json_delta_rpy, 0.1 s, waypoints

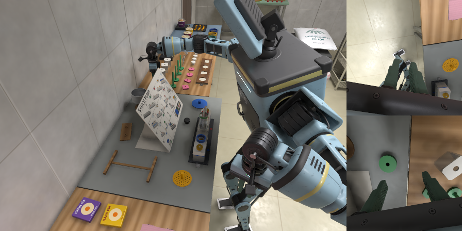R 503 -599 120, -1 1 -100, -8 -100 -1, 69. L 254 403 276, 0 0 -100, 75 -66 0, 20. Base. Camera 503 768 916, -7 -76 -64, -99 11 -3

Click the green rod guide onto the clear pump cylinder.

{"right": {"position": {"x": 13.2, "y": 35.1, "z": -47.3}, "rotation": {"roll": -0.8, "pitch": -0.7, "yaw": -0.3}}, "left": {"position": {"x": 0.4, "y": -0.2, "z": -0.4}, "rotation": {"roll": -0.1, "pitch": 0.2, "yaw": 0.0}}, "base": {"forward": -0.4, "left": -0.3, "turn_left": 0.0}}
